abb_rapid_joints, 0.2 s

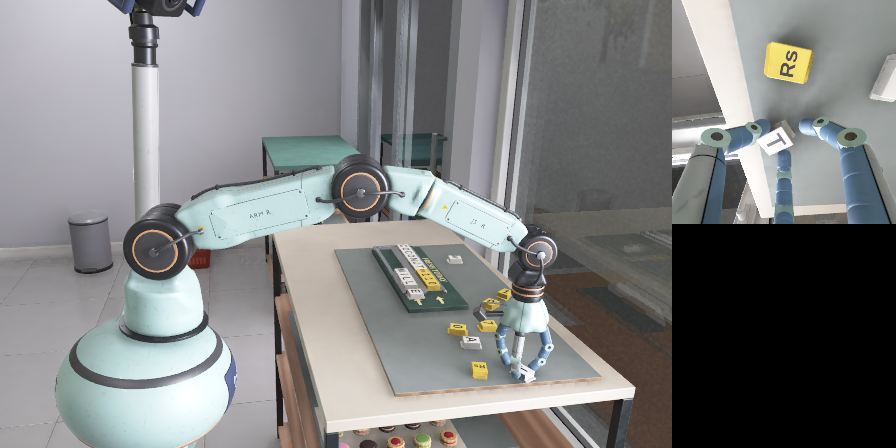R joints 11 64 48 1 64 -64, 670 -129 28, 0 0 -100, 61 79 0, 39, tips 0 -27 147, 25 14 147, -24 14 147. Torso joints 320. Base. Camera 102 -1073 658, 19 93 -31, 98 -20 1
MoveAbsJ [10.8,63.6,48.2,0.7,64.1,-63.6], vmax, fine, tool0;
g_MoveTo 39.3;
Set_thumb [0.0,-26.6,147.1];
Set_index [24.6,14.1,146.7];
Set_middle [-24.1,14.1,147.0];
Set_torso [320.1];
Set_base [0.0,0.0,0.0];

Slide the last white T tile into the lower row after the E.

MoveAbsJ [10.7,63.9,48.1,0.7,64.0,-63.5], vmax, fine, tool0;
g_MoveTo 17.0;
Set_thumb [0.0,-14.9,147.1];
Set_index [13.9,8.0,146.7];
Set_middle [-13.9,8.1,147.0];
Set_base [0.0,0.2,0.0];
